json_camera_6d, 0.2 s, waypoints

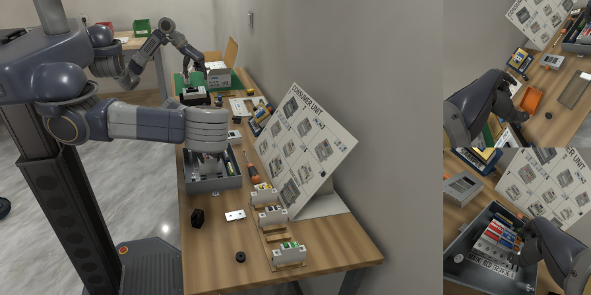R -38 39 990, 3 83 56, 99 -12 11, 26, tips 15 17 124, 14 71 125, 7 45 63, -10 43 56, -22 42 51. L -114 -318 1247, 4 83 56, -96 -11 24, 49, tips 15 -3 124, 15 -91 126, 6 -44 74, -10 -40 66, -21 -39 60. Base. Camera 656, -4 -83 -56
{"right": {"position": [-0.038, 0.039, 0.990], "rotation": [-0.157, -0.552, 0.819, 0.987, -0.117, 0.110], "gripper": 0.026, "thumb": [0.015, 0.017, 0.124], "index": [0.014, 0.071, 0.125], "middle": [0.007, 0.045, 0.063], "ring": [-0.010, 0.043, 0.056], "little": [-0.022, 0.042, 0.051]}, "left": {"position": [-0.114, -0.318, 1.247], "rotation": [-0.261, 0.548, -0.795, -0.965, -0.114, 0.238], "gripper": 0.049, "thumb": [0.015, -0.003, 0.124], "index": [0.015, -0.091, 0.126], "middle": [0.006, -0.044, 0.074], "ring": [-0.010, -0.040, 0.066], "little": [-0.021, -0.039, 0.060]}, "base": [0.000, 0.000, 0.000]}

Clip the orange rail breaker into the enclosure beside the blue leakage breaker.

{"right": {"position": [-0.037, 0.039, 0.990], "rotation": [-0.156, -0.553, 0.819, 0.987, -0.117, 0.110], "gripper": 0.011, "thumb": [0.016, 0.039, 0.119], "index": [0.018, 0.050, 0.119], "middle": [0.007, 0.045, 0.063], "ring": [-0.010, 0.043, 0.055], "little": [-0.021, 0.041, 0.052]}, "left": {"position": [-0.114, -0.318, 1.247], "rotation": [-0.261, 0.549, -0.794, -0.965, -0.114, 0.238], "gripper": 0.048, "thumb": [0.015, -0.003, 0.124], "index": [0.015, -0.091, 0.126], "middle": [0.006, -0.044, 0.074], "ring": [-0.010, -0.041, 0.066], "little": [-0.021, -0.039, 0.059]}, "base": [0.000, 0.000, 0.000]}
